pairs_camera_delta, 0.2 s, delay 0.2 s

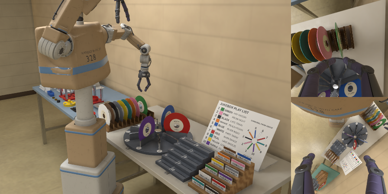R -115 -400 1522, 15 95 27, 30 -30 90, 126, tips 0 -74 146, 0 74 147. L -16 -54 2219, -5 96 29, 89 -8 44, 18, tips 0 17 145, 0 -17 146. Base. Camera 880, -1 -95 -31

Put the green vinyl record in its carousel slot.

R: position x=+0 y=+0 z=+0 | L: position x=-23 y=+26 z=+38 rotation rx=+0.0 ry=-8.9 rz=-3.4 grip=+1 thumb thumb_x=+0 thumb_y=+0 thumb_z=+0 index index_x=+0 index_y=+0 index_z=+0 | base forward=+0 left=+0 turn_left=+0.0
